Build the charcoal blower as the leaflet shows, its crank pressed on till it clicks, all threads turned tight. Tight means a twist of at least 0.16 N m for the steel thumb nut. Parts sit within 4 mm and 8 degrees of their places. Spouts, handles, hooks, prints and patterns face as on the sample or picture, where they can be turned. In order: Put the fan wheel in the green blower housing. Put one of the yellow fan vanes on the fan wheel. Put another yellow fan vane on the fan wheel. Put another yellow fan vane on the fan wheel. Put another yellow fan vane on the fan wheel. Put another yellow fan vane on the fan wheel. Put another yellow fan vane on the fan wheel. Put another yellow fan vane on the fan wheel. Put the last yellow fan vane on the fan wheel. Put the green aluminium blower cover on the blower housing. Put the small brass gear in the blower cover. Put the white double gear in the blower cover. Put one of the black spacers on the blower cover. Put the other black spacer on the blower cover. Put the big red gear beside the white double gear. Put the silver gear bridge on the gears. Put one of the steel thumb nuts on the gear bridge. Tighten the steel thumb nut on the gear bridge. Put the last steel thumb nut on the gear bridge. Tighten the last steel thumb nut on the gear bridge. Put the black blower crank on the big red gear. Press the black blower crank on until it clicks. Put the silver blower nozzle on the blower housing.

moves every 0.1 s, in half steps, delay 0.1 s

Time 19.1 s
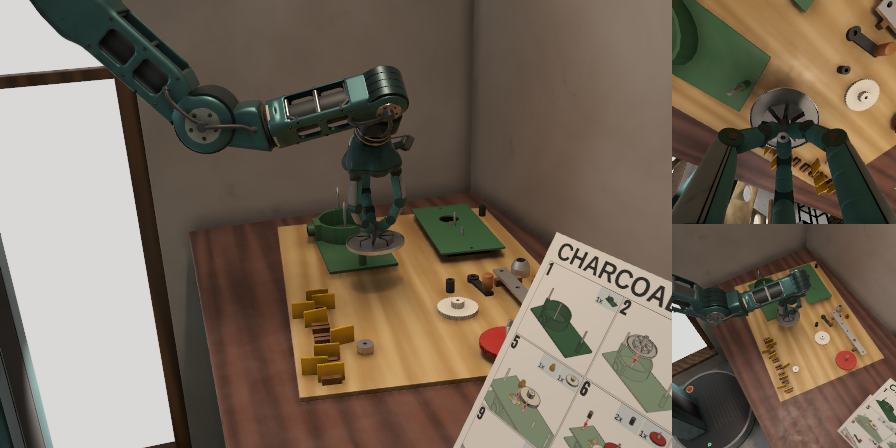C521 R509605529500600500524500403008t500487652i511506651m490506652e447557511

R476470605500522500500
R478468608500522500500
R477468610500522500500i483489489m518488487
R476470607502524500500i484489489m518488487
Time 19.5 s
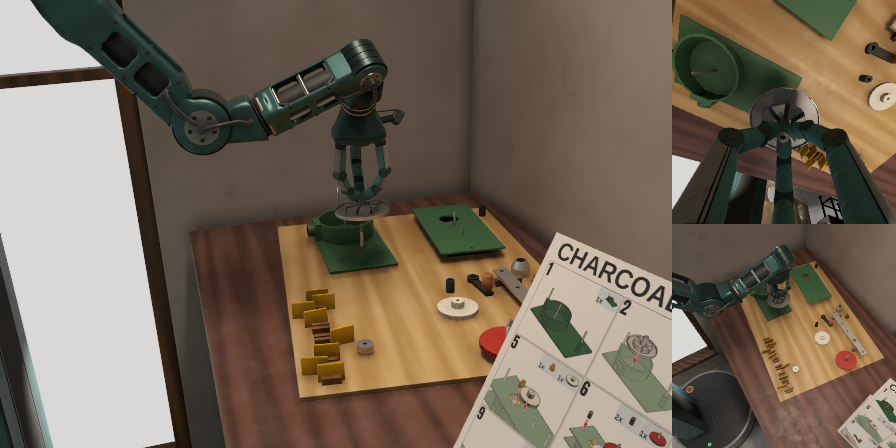C521 R504599551500600499509499400008t500487652i511506651m490506652e444559522

R477472603502524500500i484489489m518488487
R477474600500522500500i484489489m518488488
R482484586500518500500i484489489m518488488
R485498570502516498500i484489489m518488488
